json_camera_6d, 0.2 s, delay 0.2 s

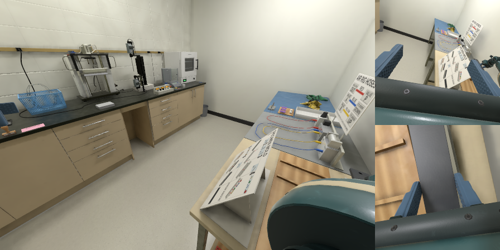R 690 267 468, 31 58 76, 75 34 -57, 56. L -301 -19 200, 67 -30 68, 74 21 -64, 110. Base. Camera 567, 0 -87 -49
{"right": {"position": [0.690, 0.267, 0.468], "rotation": [0.583, -0.745, 0.326, 0.750, 0.339, -0.568], "gripper": 0.056}, "left": {"position": [-0.301, -0.019, 0.200], "rotation": [-0.048, -0.932, -0.360, 0.737, 0.210, -0.642], "gripper": 0.110}, "base": [0.000, 0.000, 0.000]}

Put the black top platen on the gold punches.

{"right": {"position": [0.701, 0.271, 0.463], "rotation": [0.566, -0.754, 0.334, 0.764, 0.327, -0.556], "gripper": 0.045}, "left": {"position": [-0.302, -0.018, 0.200], "rotation": [-0.048, -0.932, -0.360, 0.737, 0.210, -0.642], "gripper": 0.110}, "base": [0.000, 0.000, 0.000]}
